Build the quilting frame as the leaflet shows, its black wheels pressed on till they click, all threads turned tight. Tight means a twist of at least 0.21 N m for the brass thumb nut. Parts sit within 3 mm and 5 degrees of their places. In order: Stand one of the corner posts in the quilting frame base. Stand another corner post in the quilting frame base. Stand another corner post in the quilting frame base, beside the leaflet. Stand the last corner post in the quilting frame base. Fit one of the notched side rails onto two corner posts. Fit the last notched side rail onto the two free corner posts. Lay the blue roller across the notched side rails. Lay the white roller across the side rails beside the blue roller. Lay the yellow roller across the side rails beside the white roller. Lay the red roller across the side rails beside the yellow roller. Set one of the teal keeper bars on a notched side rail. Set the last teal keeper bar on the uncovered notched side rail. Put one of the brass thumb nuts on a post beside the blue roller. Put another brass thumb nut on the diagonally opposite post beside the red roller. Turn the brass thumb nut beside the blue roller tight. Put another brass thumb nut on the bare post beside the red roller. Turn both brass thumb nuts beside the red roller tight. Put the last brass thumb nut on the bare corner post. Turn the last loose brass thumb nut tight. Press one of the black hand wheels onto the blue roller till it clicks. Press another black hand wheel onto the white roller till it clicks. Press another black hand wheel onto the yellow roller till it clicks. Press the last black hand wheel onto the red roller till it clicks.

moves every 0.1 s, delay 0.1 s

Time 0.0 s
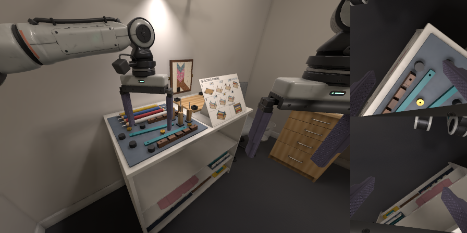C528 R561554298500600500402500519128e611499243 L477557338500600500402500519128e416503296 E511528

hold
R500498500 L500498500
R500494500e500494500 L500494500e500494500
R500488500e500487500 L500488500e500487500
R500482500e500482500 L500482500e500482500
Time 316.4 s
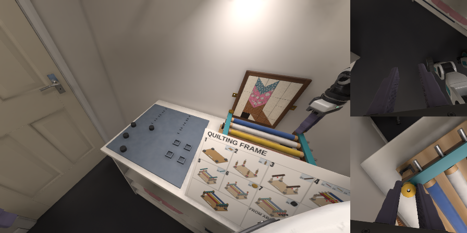C540 R651606346500600500405500468027e629535274 L395594262500600500598500522037e367533192 E483540

R500500500500501500510
hold
hold
hold
hold
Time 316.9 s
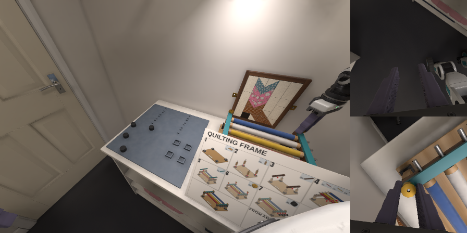C540 R651606346500600500405500468037e629535274 L395594262500600500598500522037e367533192 E483540

R500500500500500500500
hold
R499491500500499500500
R498476500500498500500
R490470501501494501500
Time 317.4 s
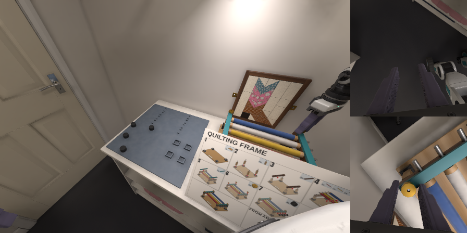C540 R651603346500600500405500467037e629535274 L395594262500600500598500522037e367533192 E483540

R477473503501488502513
R469481504502484503500
R464488506502482503500
R462493506502482503500
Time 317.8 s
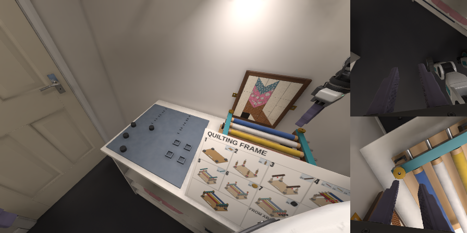C540 R641592347497600503413499450037e629535272 L395594262500600500598500522037e367533192 E483540

R461496506503482503500
R461498505503482503500
R462500505503482502500
R461501506504482502500
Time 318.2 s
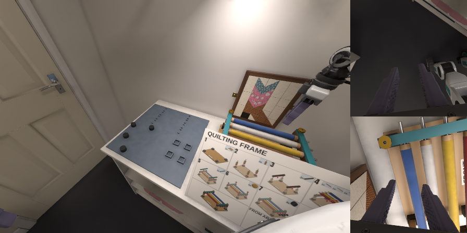C540 R624591350492600505430498428050e629535272 L395594262500600500598500522037e367533192 E483540

R461502506504482503500
R461502506504482503500
R462502506505482502500
R462503505505482502500
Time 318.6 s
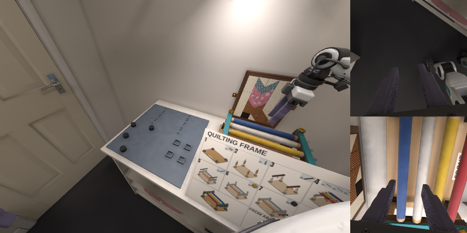C540 R607592352488599509452502412050e629534274 L395594262500600500598500522037e367533192 E483540

R462503505505482502500
R462503505505482502500
R462503505505482502500
R461503504505482501500
